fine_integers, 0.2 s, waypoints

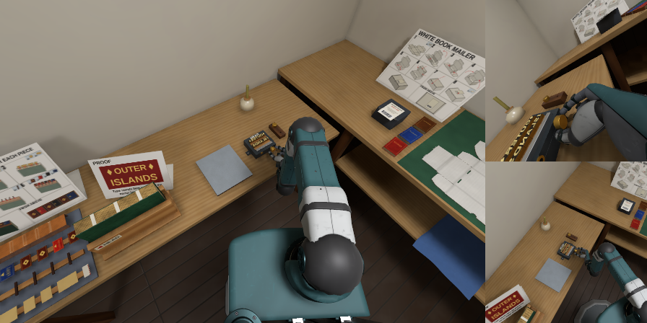R 628 -10 34, 80 54 -25, 53 -84 -11, 16, tips 9 25 124, 21 67 126, 7 45 70. Base. Head -2 58. Camera 9 171 923, 53 -2 -85, -3 -100 0
62777,-1010,3410,-21373,-5226,-15966,1641,882,2461,12417,2083,6729,12604,697,4474,6956,0,0,0,-339,10109

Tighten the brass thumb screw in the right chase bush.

62777,-1032,3408,-21390,-5207,-15975,646,-318,3161,12417,3183,6029,12604,696,4469,6874,-4,0,-3,-329,10110
